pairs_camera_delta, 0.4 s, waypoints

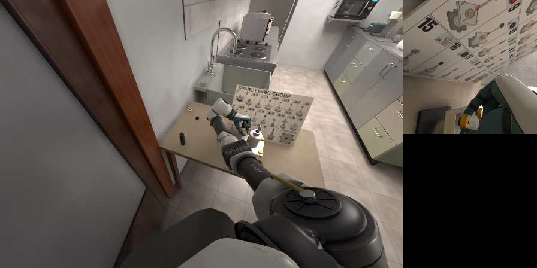R 256 -7 788, 34 92 18, 87 -39 32, 8, tips 10 30 124, 16 59 124, 7 45 63, -10 43 56, -22 42 51. Base. Head -29 46. Camera 672, 2 -66 -75

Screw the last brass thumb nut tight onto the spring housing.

position x=-6 y=+1 z=-2 rotation rx=+0.1 ry=-14.0 rz=-15.2 grip=+5 thumb thumb_x=-1 thumb_y=-4 thumb_z=+0 index index_x=+0 index_y=+5 index_z=+1 middle middle_x=+0 middle_y=+0 middle_z=+0 ring ring_x=+0 ring_y=+0 ring_z=+0 little little_x=+1 little_y=-1 little_z=+0
